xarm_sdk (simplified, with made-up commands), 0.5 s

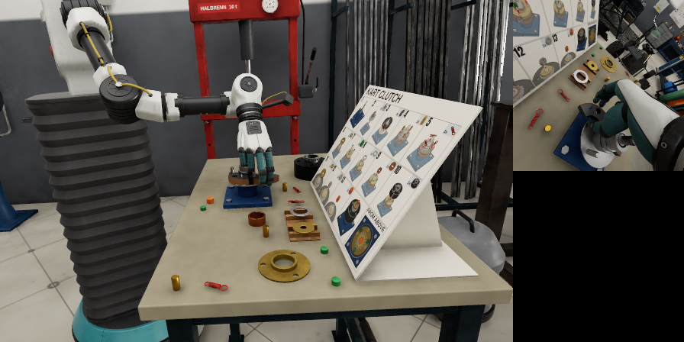R 344 -650 919, 3 1 -100, -29 -96 -2, 35, tips 16 22 124, 25 72 125, 6 72 125, -10 42 60, -22 40 55. Base. Camera 42 -1312 1185, 37 87 -32, 91 -41 -5
arm.set_servo_cartesian([344.1, -650.4, 919.0, -179.1, -1.3, -16.8])
arm.set_gripper_position(309)
arm.move_thumb(15.6, 21.9, 123.9)
arm.move_index(24.6, 71.6, 125.2)
arm.move_middle(6.4, 71.9, 125.1)
arm.move_ring(-10.2, 41.9, 60.2)
arm.move_little(-21.9, 40.0, 54.6)
base.move(0.0, 0.0, 0.0)

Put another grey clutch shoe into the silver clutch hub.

arm.set_servo_cartesian([356.2, -674.5, 943.8, -179.4, -0.6, -11.5])
arm.set_gripper_position(295)
arm.move_thumb(15.3, 22.4, 123.9)
arm.move_index(24.0, 71.0, 125.4)
arm.move_middle(6.3, 71.3, 125.3)
arm.move_ring(-10.1, 40.2, 65.8)
arm.move_little(-20.8, 38.8, 58.7)
base.move(0.1, 0.1, 0.0)
